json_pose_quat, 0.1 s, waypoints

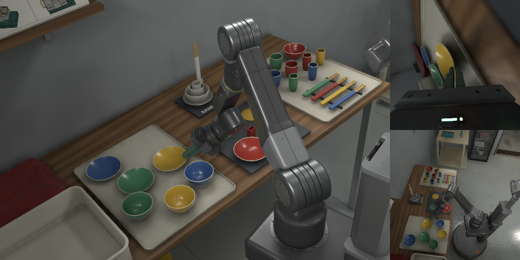R 569 -86 33, 60 50 -62, -48 -39 -78, 3. Base. Camera -329 764 1155, 54 -55 -63, -77 -63 -11
{"arm": {"position": [0.569, -0.086, 0.033], "rotation": [0.395, -0.814, 0.384, -0.184], "gripper": 0.003}, "base": [0.000, 0.000, 0.000]}

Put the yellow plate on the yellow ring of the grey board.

{"arm": {"position": [0.563, -0.101, 0.064], "rotation": [0.390, -0.819, 0.378, -0.182], "gripper": 0.000}}
